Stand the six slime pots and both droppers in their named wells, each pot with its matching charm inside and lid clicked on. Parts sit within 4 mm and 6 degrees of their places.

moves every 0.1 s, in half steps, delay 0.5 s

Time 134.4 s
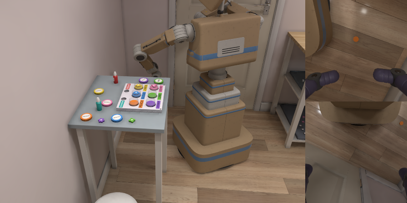C533 R584722758501600498406500466126t500426646i500574647e631626767 L504792695500600498404500471045t500531630i500470631e478677674

hold
R503496497
R505494496 L499496498
hold
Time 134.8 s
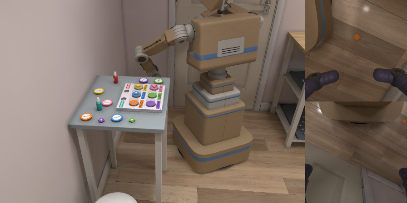C533 R585726760501600498406500466126t500426646i500574647e631628768 L504796696500600500406500466045t500531630i500470631e479679674

hold
R502498499
hold
R502500499 L502500499
R502506499e500522504 L502506499e504512499
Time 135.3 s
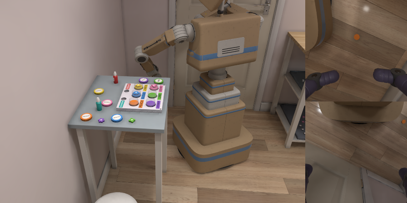C533 R585725760500600498406500466126t500426646i500574647e631628768 L504796696500600500406500466045t500531630i500470631e479679674

R502516499e502540510 L502516499e501526491
R501526497e503552512 L501526497e499538487
R501536497e500558511 L501534497e499546487
R504544499500500500500e500564511 L501542497e502552488
R504550499e500570511 L502550499e505558491
R502550499e497568510 L501548497500500500500e503556492
R502546499e497562510 L502544499e502554495
